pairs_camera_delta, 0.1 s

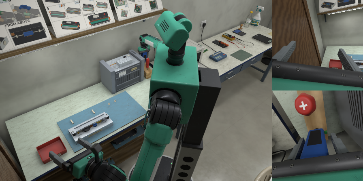R 72 -315 2059, -1 74 67, -91 26 -31, 66. L -242 202 753, -81 -35 48, 56 -19 80, 110. Base. Camera 1278, 2 -75 -66

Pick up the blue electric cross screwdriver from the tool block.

R: position x=+0 y=-1 z=+0 rotation rx=-0.1 ry=+0.0 rz=+0.0 grip=-40 | L: position x=+0 y=+0 z=+0 rotation rx=+0.1 ry=+0.0 rz=+0.0 | base forward=+0 left=+0 turn_left=+0.0
